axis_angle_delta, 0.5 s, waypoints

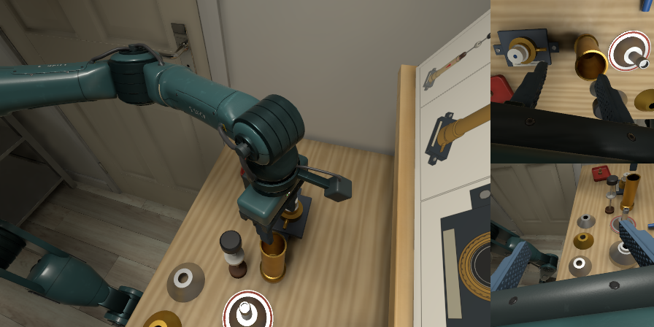R 443 -90 281, -22 88 -41, 97 26 3, 110. L 571 313 174, 6 3 -100, -28 -96 -5, 60. Base. Camera 625 95 591, -28 58 -77, 94 35 -7

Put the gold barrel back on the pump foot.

right position: 0.0 0.0 0.0
left position: 0.0 -2.5 -1.4; rotation: -0.16 0.33 -0.93 11.4
base: 0.0 0.0 0.0
